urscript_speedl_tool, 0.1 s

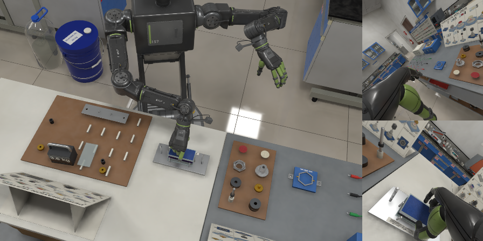R 32 1443 799, 1 100 0, -27 0 -96, 33, tips 16 14 111, 16 79 111, 6 45 63, -10 43 56, -22 41 51. L 400 1241 1054, 16 97 -20, -59 26 77, 96, tips 15 12 123, 21 -106 124, 4 -106 125, -13 -107 122, -28 -104 102. Base. Camera 1510, 1 83 56, 100 -2 0

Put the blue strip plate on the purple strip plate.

speedl(in_tool([-0.001, -0.004, 0.016, 0.00, 0.00, 0.00]), a=5) # right
rq_move(209) # right
set_thumb([0.000, 0.000, 0.000]) # right
set_index([0.000, 0.000, 0.000]) # right
set_middle([0.000, 0.000, 0.000]) # right
set_ring([0.000, 0.000, 0.000]) # right
set_little([0.000, 0.000, 0.000]) # right
speedl(in_tool([0.000, 0.000, 0.000, 0.00, 0.00, 0.00]), a=5) # left
rq_move(0) # left
set_thumb([0.000, 0.000, 0.000]) # left
set_index([0.000, 0.000, 0.000]) # left
set_middle([0.000, 0.000, 0.000]) # left
set_ring([0.000, 0.000, 0.000]) # left
set_little([0.000, 0.000, 0.000]) # left
set_base([0.000, 0.000, 0.00])
